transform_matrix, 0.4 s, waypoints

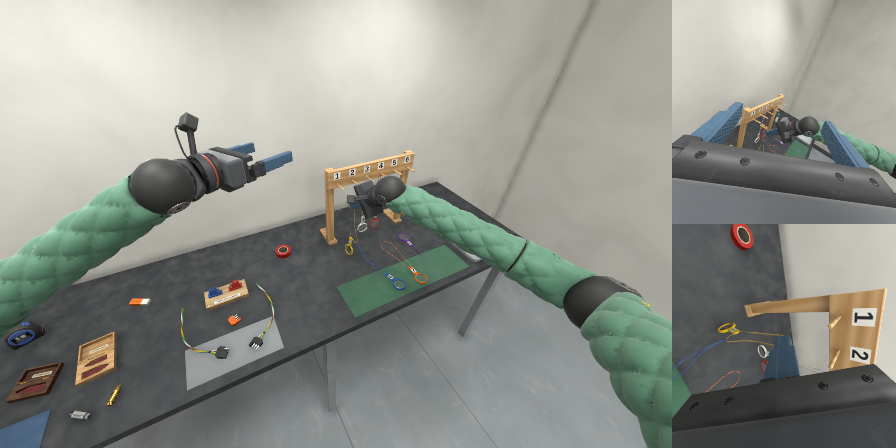R 933 55 264, 56 50 -66, 49 43 76, 0. L 664 229 567, 86 -51 -7, -50 -86 11, 110. Camera 149 14 808, 77 10 -63, 13 -99 0
right matrix: -0.661 0.495 0.564 0.933 0.750 0.429 0.503 0.055 0.007 0.756 -0.655 0.264; gripper: 0.000
left matrix: 0.116 -0.499 0.859 0.664 0.056 -0.860 -0.507 0.229 0.992 0.106 -0.072 0.567; gripper: 0.110

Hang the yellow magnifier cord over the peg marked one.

right matrix: -0.661 0.493 0.566 0.937 0.750 0.429 0.503 0.074 0.005 0.757 -0.653 0.328
left matrix: 0.115 -0.499 0.859 0.664 0.055 -0.860 -0.507 0.229 0.992 0.105 -0.071 0.567
